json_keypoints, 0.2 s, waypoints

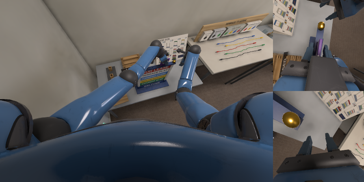R 676 -439 325, 39 -15 -91, 79 -45 41, 46. L 647 -270 365, 14 -56 -82, -97 -25 0, 36. Base. Camera 92 -2 967, 43 -1 -90, -3 -100 0
{"right": {"points": [629.5, -421.2, 433.6, 650.3, -424.0, 310.9, 702.5, -454.1, 338.3]}, "left": {"points": [630.5, -203.3, 463.5, 620.5, -276.9, 365.3, 674.3, -263.3, 365.3]}, "base": [0.0, 0.0, 0.000]}

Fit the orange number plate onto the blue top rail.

{"right": {"points": [629.5, -421.1, 433.6, 650.3, -423.9, 310.9, 702.5, -454.0, 338.3]}, "left": {"points": [630.9, -203.3, 473.5, 620.9, -277.0, 375.3, 674.7, -263.5, 375.3]}}
